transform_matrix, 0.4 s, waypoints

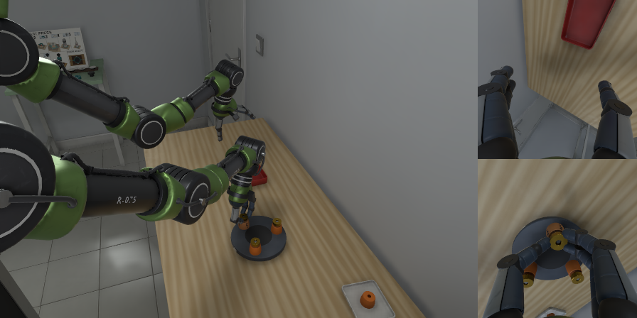R 548 123 65, 12 8 -99, 84 52 14, 15, tips 0 -17 143, 12 16 146, -12 15 145. L 688 443 196, 45 16 -88, -89 4 -45, 126, tips 0 75 145, 12 -74 147, -12 -74 147. Base. Camera 204 -535 817, 37 73 -58, 89 -46 -2
right matrix: -0.528 0.841 0.120 0.548 0.849 0.521 0.081 0.123 0.006 0.145 -0.989 0.065; gripper: 0.015; thumb: 0.000 -0.017 0.143; index: 0.012 0.016 0.146; middle: -0.012 0.015 0.145
left matrix: 0.039 -0.893 0.449 0.688 -0.986 0.039 0.163 0.443 -0.163 -0.449 -0.879 0.196; gripper: 0.126; thumb: 0.000 0.075 0.145; index: 0.012 -0.074 0.147; middle: -0.012 -0.074 0.147
base: 0.000 0.000 0.000

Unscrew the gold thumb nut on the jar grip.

right matrix: -0.998 -0.065 -0.009 0.550 -0.066 0.990 0.126 0.122 0.000 0.126 -0.992 0.066; gripper: 0.000; thumb: 0.000 0.008 0.130; index: 0.012 -0.006 0.136; middle: -0.012 -0.005 0.136
left matrix: 0.039 -0.893 0.449 0.688 -0.986 0.039 0.163 0.443 -0.163 -0.449 -0.879 0.195
